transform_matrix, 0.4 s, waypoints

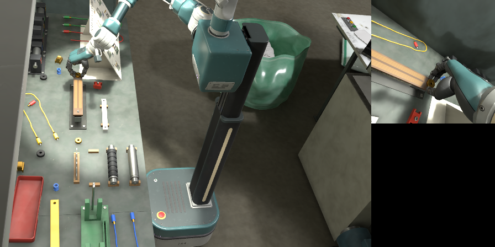R 543 -218 94, 0 -2 -100, 99 -13 0, 19, tips 16 29 125, 24 62 125, 5 62 125, -10 42 56, -22 42 51. Base. Camera 574 1259 1389, -25 -65 -72, -97 18 18
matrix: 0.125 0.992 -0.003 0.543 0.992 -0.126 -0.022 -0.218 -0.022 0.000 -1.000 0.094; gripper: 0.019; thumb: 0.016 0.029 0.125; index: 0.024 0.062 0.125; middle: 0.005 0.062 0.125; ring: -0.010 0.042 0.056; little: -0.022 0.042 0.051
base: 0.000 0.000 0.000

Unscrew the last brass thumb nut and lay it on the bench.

matrix: 0.338 0.941 -0.002 0.545 0.941 -0.338 -0.012 -0.218 -0.012 0.002 -1.000 0.097; gripper: 0.024; thumb: 0.017 0.026 0.124; index: 0.024 0.066 0.125; middle: 0.005 0.065 0.125; ring: -0.010 0.043 0.056
